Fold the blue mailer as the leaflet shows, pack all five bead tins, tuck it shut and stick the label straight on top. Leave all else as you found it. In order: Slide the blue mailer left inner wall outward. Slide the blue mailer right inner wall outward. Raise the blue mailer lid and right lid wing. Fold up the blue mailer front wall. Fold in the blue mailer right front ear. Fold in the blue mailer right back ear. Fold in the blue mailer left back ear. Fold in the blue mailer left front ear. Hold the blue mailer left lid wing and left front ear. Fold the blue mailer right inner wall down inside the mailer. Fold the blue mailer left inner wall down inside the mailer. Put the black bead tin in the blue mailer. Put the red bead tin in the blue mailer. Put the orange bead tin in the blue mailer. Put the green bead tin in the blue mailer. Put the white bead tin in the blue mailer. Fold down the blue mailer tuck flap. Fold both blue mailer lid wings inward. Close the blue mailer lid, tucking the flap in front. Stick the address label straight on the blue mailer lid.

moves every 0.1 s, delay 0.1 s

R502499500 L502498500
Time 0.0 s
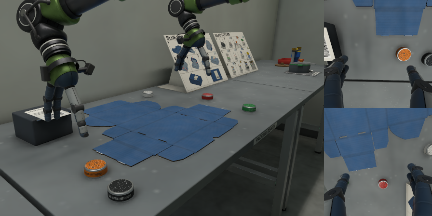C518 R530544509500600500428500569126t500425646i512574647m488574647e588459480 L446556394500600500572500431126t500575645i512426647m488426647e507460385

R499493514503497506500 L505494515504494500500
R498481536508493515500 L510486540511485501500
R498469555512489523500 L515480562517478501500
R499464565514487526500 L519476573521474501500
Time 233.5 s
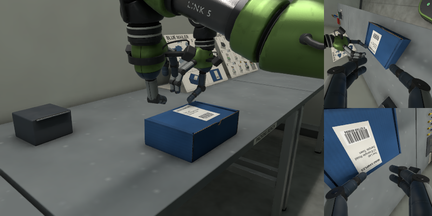C518 R516552442455583467432444452050t500466646i512533646m488533647e603498405 L503534394527565571477576440050t500534646i512467647m488467647e557506311

R501510499
hold
L500500500
R500504498t500495501
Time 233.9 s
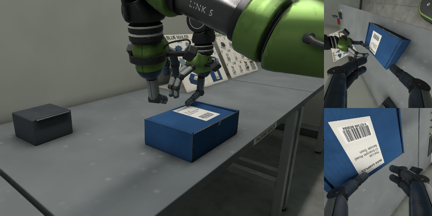C518 R516555443454583468432444452046t500470645i512533646m488533647e602497405 L503534393527565571477576440050t500534646i512467647m488467647e557506311

Rt500493501
hold
Rt500492502
R501501499t500491502
R504486501
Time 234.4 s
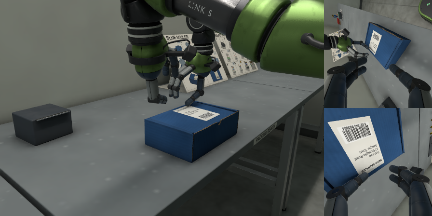C518 R516554443455583469432445452046t500470644i512533646m488533647e602497405 L503534393527565571477576440050t500534646i512467647m488467647e557506311

R510469504t500490502
R524457512
R538455518t500502500
R548458523t500505499
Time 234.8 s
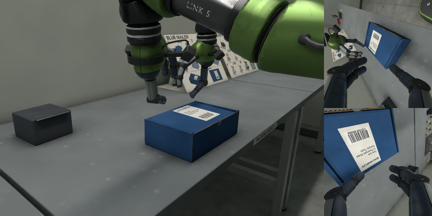C518 R520545445454583468432444452055t500460647i512533646m488533647e603498406 L502534394527565571477576440050t500534646i512467647m488467647e556506311

R549462524t500505499
R535473517
R518486509
hold
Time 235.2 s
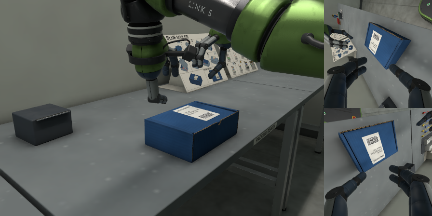C518 R534533452454583468432444453050t500465646i512533646m488533647e610500407 L503534394527565571477576440050t500534646i512467647m488467647e557506311

hold
hold
R497507497502497500500t500504500i500496500m500496500 L509511509495504503500t500496500i500505500m500505500
R493515495503494500500t500505500i500495500m500495500 L516522518490509505500t500488500i500513500m500513500
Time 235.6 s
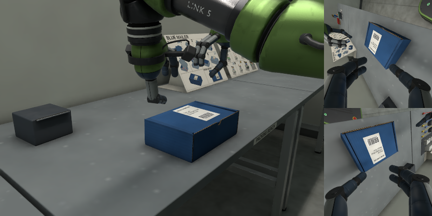C518 R534533452454583468432444453050t500466646i512533646m488533647e610500407 L503534394527565571477576440050t500534646i512467647m488467647e557506311

R489523493504492499500t500505500i500495500m500495500 L523531526485513507500t500488500
R487524493504491499500t500505500i500495500m500495500 L523533528484513508500t500494500i500502500m500504500
R487524493505491499500t500505500i500495500m500495500 L521533526486511508500t500491498i500507498m500507498
R488524493505492499500t500505500i500495500m500495500 L518532523489509506500t500496500i500504500m500504500
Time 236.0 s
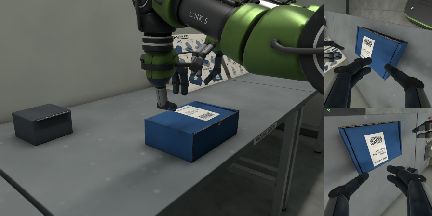C518 R530540451458585467437447444038t500472646i512527647m488526647e609500406 L510545402530578556462563432029t500523646i512477647m488477647e551506314

R488524492505492500500t500505500i500495500m500495500 L513530517493506504500t500493498i500507498m500506498
R489523492504492500500t500505500i500495500m500495500 L508527512t500486494i500512496m500512496
R490522493504493500500t500505500i500495500m500495500 L504521507t500501500i500500501m500500501
R491520495503495500500t500505500i500495500m500495500 L502515502t500505503i500496502m500497502
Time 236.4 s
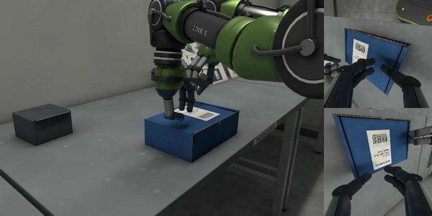C518 R526549448462587468442450435025t500478646i512521647m488521647e607500405 L514555408530583547455555430007t500511642i512488644m488487644e547507318

R492518496t500505500i500495500m500495500 L501509500
R494517497t500505500i500495500m500495500
R496515498t500505500i500495500m500495500 Lt500504501i500499500
R497514499t500505500i500495500m500495500 Lt500506502
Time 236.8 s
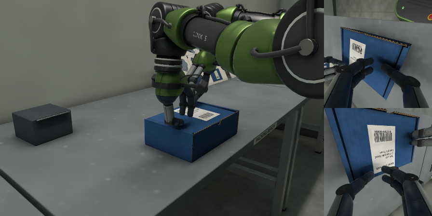C518 R523555447463587468444452432014t500484646i512515647m488515647e606499404 L514558408530583547455556430015t500515644i512482647m488483647e546507319

R498511499t500505500i500495500m500495500 Lt500507502
R500510499t500505500i500495500m500495500 Lt500508502
R501508498t500503501i500495500m500495500 Lt500508503
Rt500501502i500495500m500494500 Lt500509503
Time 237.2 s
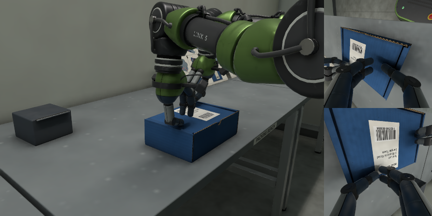C518 R523558447463587468444452432000t500495644i512509647m488509647e605499405 L514558408529583547455555430016t500516644i512482647m488482647e546507319

Rt500496502i500499500m500499500 Lt500509503
Rt500500499i500497498m500497498 Lt500510503
hold
R501504496m500497498 Lt500511503
